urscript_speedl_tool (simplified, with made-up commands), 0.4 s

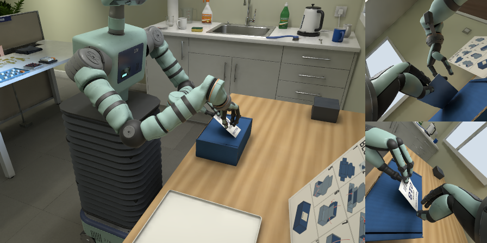R 168 516 928, 5 100 4, 79 -7 61, 16, tips 13 25 105, 18 54 106, 4 54 106. L 133 511 1001, 74 47 -48, -40 88 26, 0, tips 13 -32 104, 18 -42 105, 4 -40 105. Base. Camera 658, 0 48 88, 100 1 0

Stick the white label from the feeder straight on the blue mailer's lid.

right: speedl(in_tool([0.000, 0.000, 0.000, 0.00, 0.00, 0.00]), a=5)
right: rq_move(203)
right: set_thumb([0.000, 0.000, 0.000])
right: set_index([0.000, 0.000, 0.000])
right: set_middle([0.000, 0.000, 0.000])
left: speedl(in_tool([0.000, 0.025, 0.007, 0.00, 0.00, 0.00]), a=5)
left: rq_move(255)
left: set_thumb([0.000, 0.000, 0.000])
left: set_index([0.000, 0.000, 0.000])
left: set_middle([0.000, 0.000, 0.000])
set_base([0.000, 0.000, 0.000])
